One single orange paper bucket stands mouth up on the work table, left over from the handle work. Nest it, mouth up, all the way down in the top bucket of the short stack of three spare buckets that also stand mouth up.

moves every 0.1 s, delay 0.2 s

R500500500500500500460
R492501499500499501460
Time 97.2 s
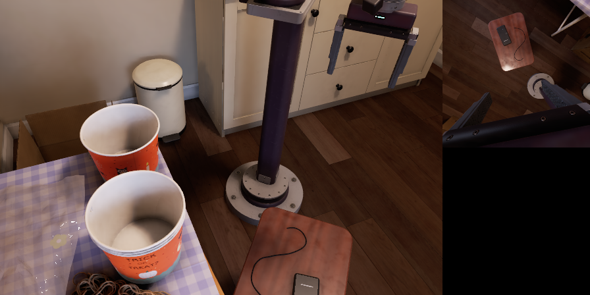C544 R569607409500600500408500540110e559497453

R480501498501498503460
R465502497501497504500
R453503496501496506460
R446503494502495507460
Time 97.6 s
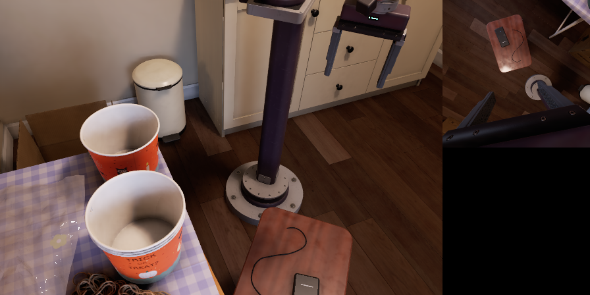C544 R561608408497600501407497538071e556497452

R445503494502495508473
R445503495502495508500
R444503495501494508500
R444503494501494508500
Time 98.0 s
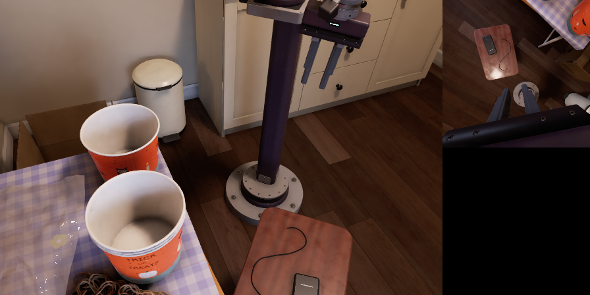C544 R539609406487599503406487531026e550498448

R445503494502495508500
R445503494502495508500
R444503494501495508500
R444503494501495508500
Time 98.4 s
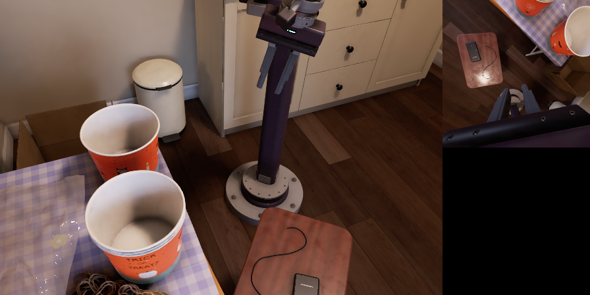C544 R516610404477597504405477523026e544501443

R445504493501494508500
R445506493501494508500
R445507494501494508500
R446508494501495508500
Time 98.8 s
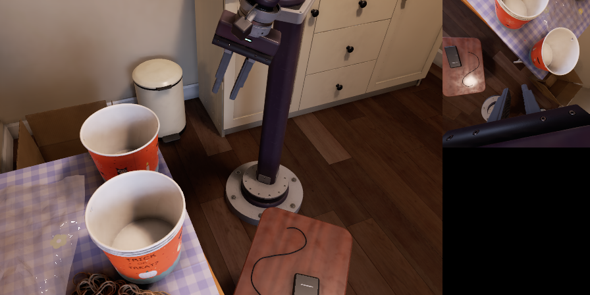C544 R493612401468594504407467515026e536505438

R448510494501495508500
R457513495501495507500
R468515496501496505500
R482511497500497504500
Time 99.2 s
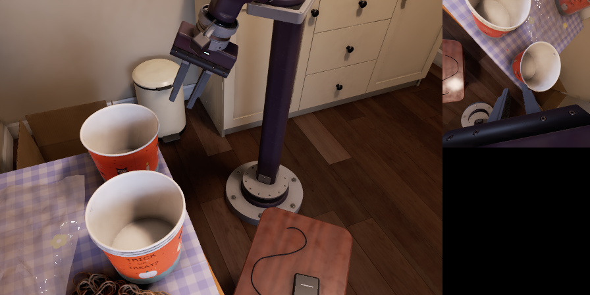C544 R472617400458591504409458508026e529513432

hold
R499501499
hold
hold
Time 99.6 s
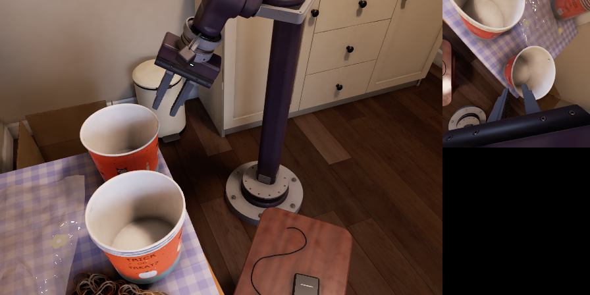C544 R468620399455589503411455505026e529516429

R498507499
R495515498
R493522498
R492525497499501500500
R492523498
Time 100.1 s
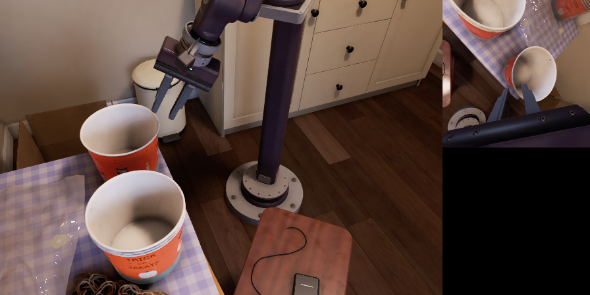C544 R466624398455589503411455505026e528520426

R492520499
R494514499
R496509500
R498505500
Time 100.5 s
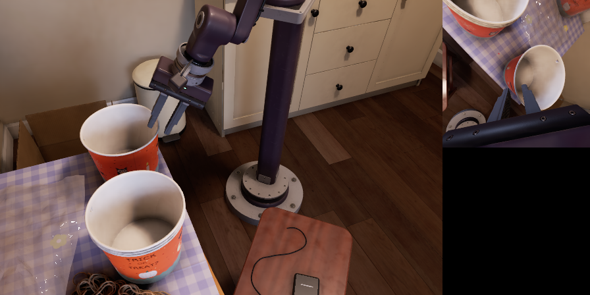C544 R463633398455589503411455506026e526527422

hold
hold
R500500500500500499474
hold
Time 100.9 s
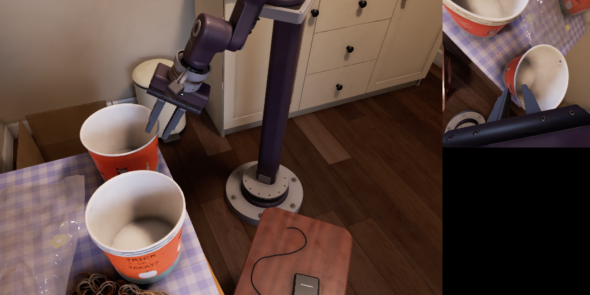C544 R462635398455589503411455506026e526529422

R500500500500500500500
hold
hold
hold
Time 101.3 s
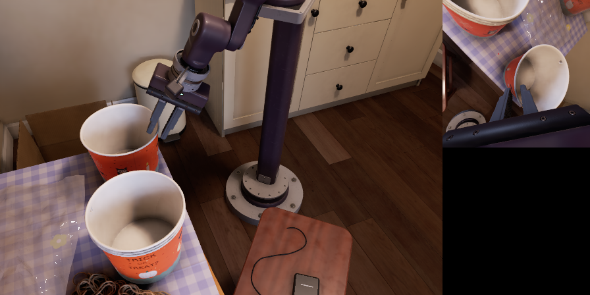C544 R462635398456590503411456506004e525528422

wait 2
R500490500
R500480501500499500500
R500468503500496500500
R500460505500492500500
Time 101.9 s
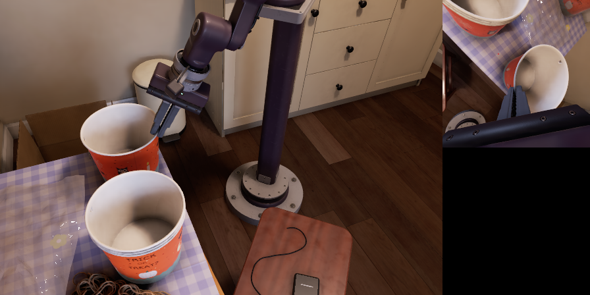C544 R462632398456590502411456506004e525525424

R501453504501489500500
R502451501501488500500
R503450494500488500500
R505452487500487500500
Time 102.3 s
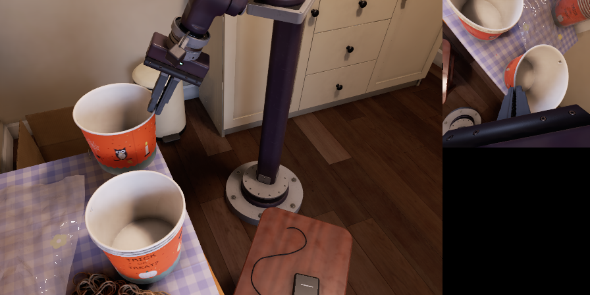C544 R463615399456590497410456495004e525510435

R509459476500487500500
R511466465500486500500
R513477457500485501500
R515487452500485501500
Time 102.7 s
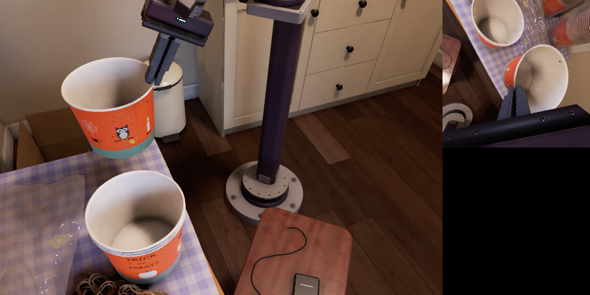C544 R466597392457590489413456479004e523502444

R516496449499485500500
R515501450499485500500
R513503453499486500500
R511503458499488500500
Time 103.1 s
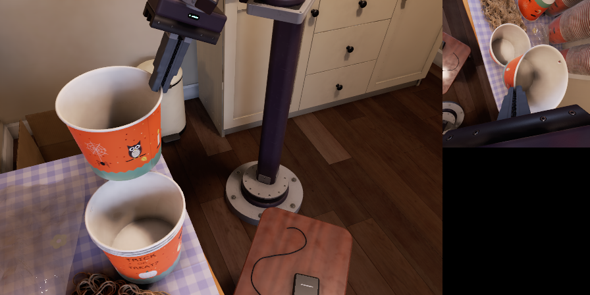C544 R472592373460590481419456461004e521508438

R508502469499490500500
R506501479499493500500
R503501488
hold
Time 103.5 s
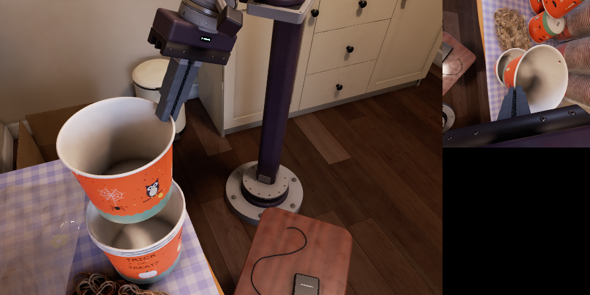C544 R476593358464590475427456448004e519515432

hold
hold
R499512500499500500500
R499527499
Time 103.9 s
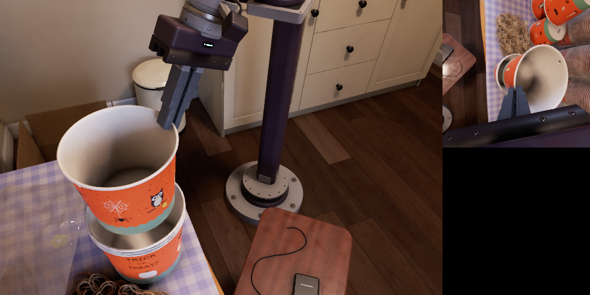C544 R477593356464590474428456447004e519516431

R499540499499500501500
R500546499
R500548500
R500546500
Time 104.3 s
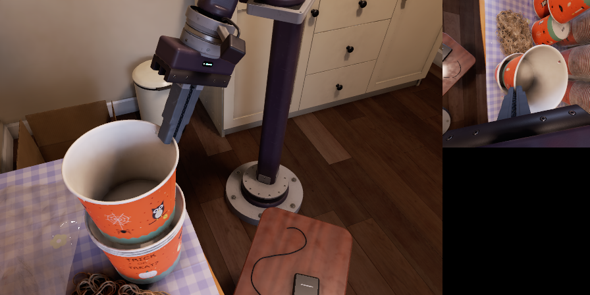C544 R476605355464589473428455448004e519521427

R501539500
R500531500
R500521501
R501513501499500500512
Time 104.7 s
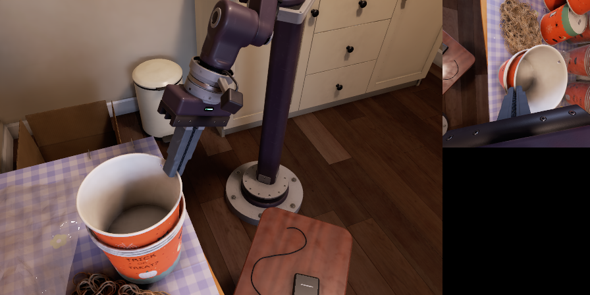C544 R476623355463589473428454448004e521530422

R500506500
R500502500500500500500
hold
hold
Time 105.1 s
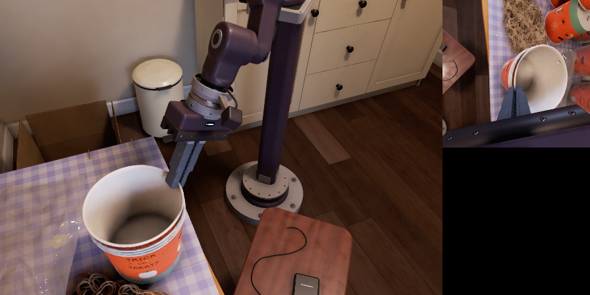C544 R476628355464589472428454448016e522532421

hold
R503495503
R507491505
R508495506
R507501505
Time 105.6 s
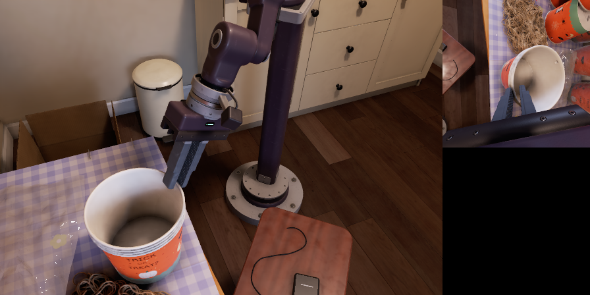C544 R477626356463589472428454448016e523530421

R504507504
R502509501
R501510500
R500507500
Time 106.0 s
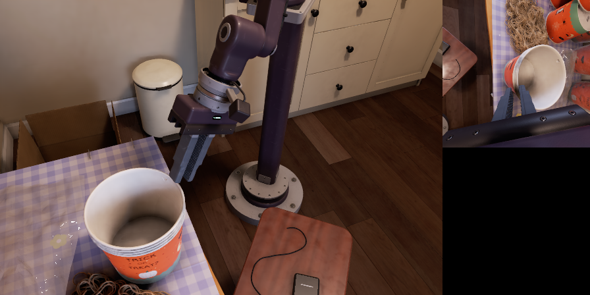C544 R479627358464589472428454448016e525530421

R500506500
hold
hold
hold
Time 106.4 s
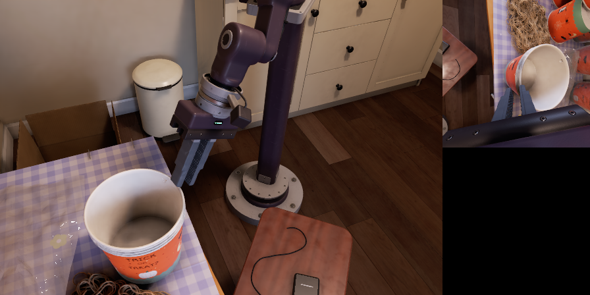C544 R479629358463589472428454448016e526531420

R503490503501500499540
R507477505501500499540
R510461507500500500540
R512455509500500500540
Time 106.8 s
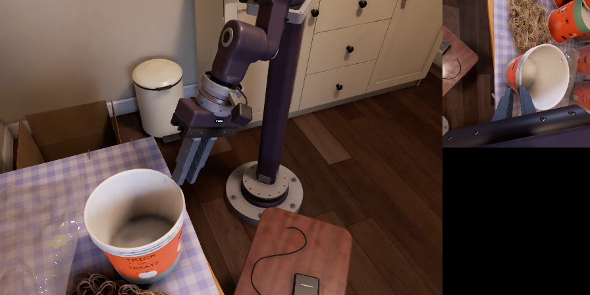C544 R481625359464589472428454448016e526527422

R511459509500500500540
R508470507500500500536
R505483504
R502494501
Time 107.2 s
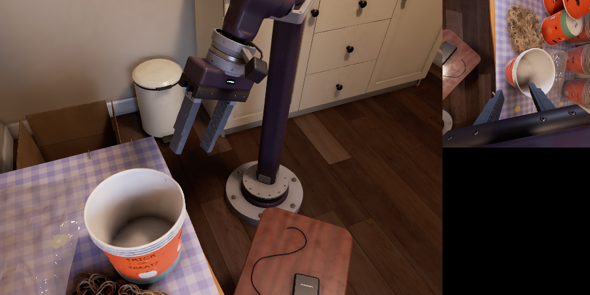C544 R485609362464589472428454448059e528515430

hold
hold
hold
hold
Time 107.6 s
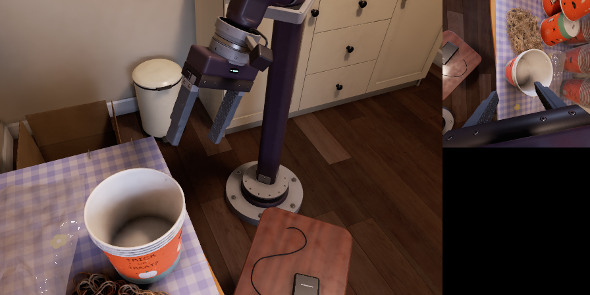C544 R485607362464589472428454448079e528514431

hold
hold
hold
hold
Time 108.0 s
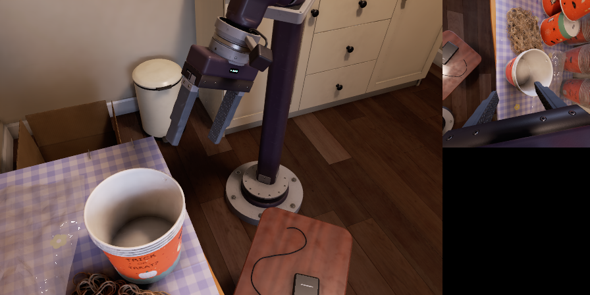C544 R485607362464589472428454448079e528514431

hold
hold
hold
hold
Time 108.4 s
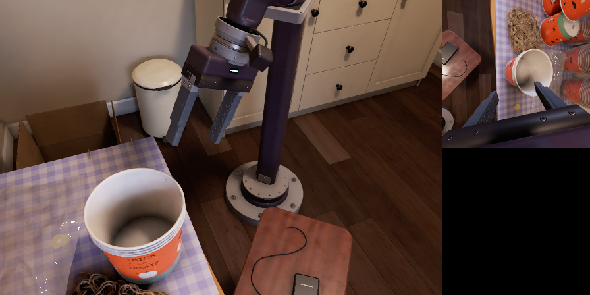C544 R485607362464589472428454448079e528514431

done
